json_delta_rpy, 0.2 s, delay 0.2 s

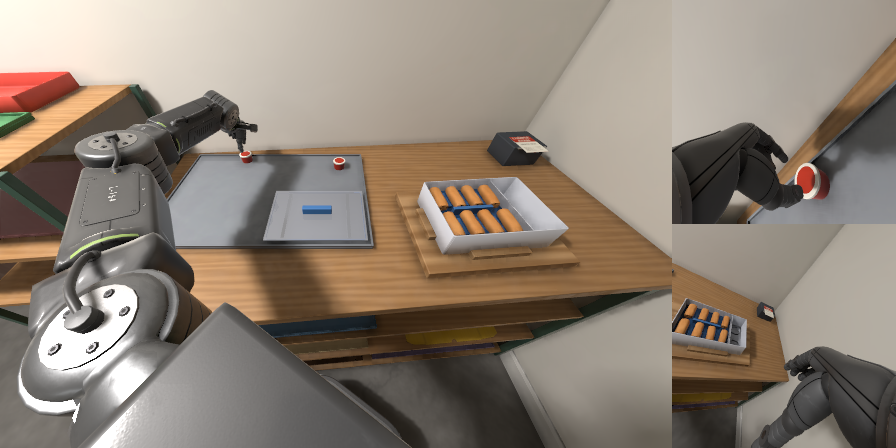R 399 -315 389, 0 0 -100, 100 0 0, 81, tips 13 -10 103, 18 89 104, 3 90 105, -11 90 102, -24 88 86. L 545 702 70, -1 21 -98, -80 -59 -12, 19, tips 13 -17 105, 13 -62 105, 5 -36 62, -9 -34 55, -18 -33 50. Base. Head 33 48. Camera 119 44 468, 56 36 -75, 54 -84 0

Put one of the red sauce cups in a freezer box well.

{"left": {"position": {"x": 0.1, "y": -1.0, "z": 0.4}}}
